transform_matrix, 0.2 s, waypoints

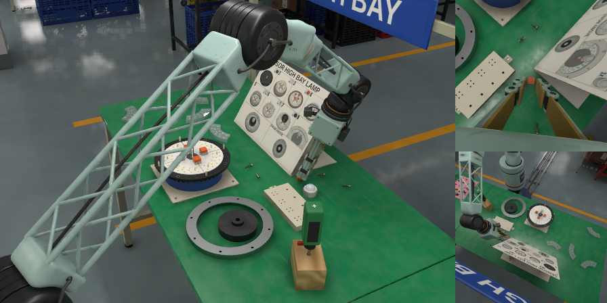R 409 -852 49, 24 17 -96, 58 -82 0, 30. Camera -592 -102 913, 76 -36 -54, -43 -90 -1
matrix: 0.780 0.579 0.238 0.409 0.552 -0.815 0.173 -0.852 0.295 -0.004 -0.956 0.049; gripper: 0.030

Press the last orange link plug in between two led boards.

matrix: 0.779 0.579 0.239 0.409 0.553 -0.815 0.173 -0.852 0.295 -0.003 -0.956 0.044
